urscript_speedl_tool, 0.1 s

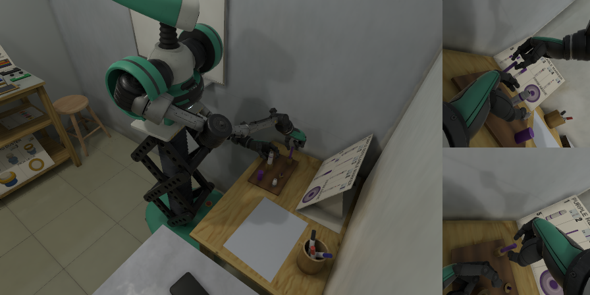R 356 795 915, 4 100 0, 97 -4 25, 17, tips 15 25 124, 16 69 125, 6 44 74, -10 40 66, -21 39 60. L 248 833 889, 25 0 -97, -97 -1 -25, 49, tips 15 -14 124, 24 -79 126, 6 -78 125, -10 -40 66, -22 -39 60. Base. Camera 916, 1 66 75, 100 -1 0

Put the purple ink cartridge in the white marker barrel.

speedl(in_tool([0.000, 0.000, 0.000, 0.00, 0.00, 0.00]), a=5) # right
rq_move(226) # right
set_thumb([0.000, 0.000, 0.000]) # right
set_index([-0.005, -0.010, 0.000]) # right
set_middle([0.000, 0.000, 0.000]) # right
set_ring([0.000, 0.000, 0.000]) # right
set_little([0.000, 0.000, 0.000]) # right
speedl(in_tool([0.000, 0.000, 0.000, 0.00, 0.00, 0.00]), a=5) # left
rq_move(146) # left
set_thumb([0.000, -0.010, 0.000]) # left
set_index([0.000, 0.014, 0.000]) # left
set_middle([-0.001, 0.015, 0.000]) # left
set_ring([0.000, 0.000, 0.000]) # left
set_little([0.000, 0.000, 0.000]) # left
set_base([0.000, 0.000, 0.00])
